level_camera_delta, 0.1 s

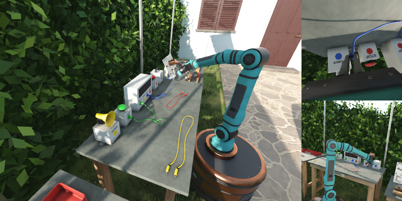R 211 526 1340, -76 63 14, -18 0 -98, 12. Camera 618, 1 51 86, 100 -1 0

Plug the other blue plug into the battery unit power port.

R487516560501515500489
